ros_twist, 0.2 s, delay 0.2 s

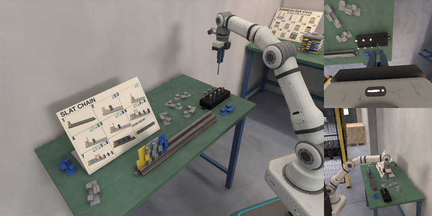R 140 -632 249, 1 0 -100, -90 -44 0, 11. Base. Camera 766 409 782, -20 -79 -58, -96 29 -6

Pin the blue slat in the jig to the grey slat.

twist: {linear: {x: 0.212, y: 0.165, z: 0.055}, angular: {x: 0.00, y: 0.00, z: 0.00}}
gripper: {position: 0.000}
cmd_vel: {linear: {x: 0.000, y: 0.000}, angular: {z: 0.00}}
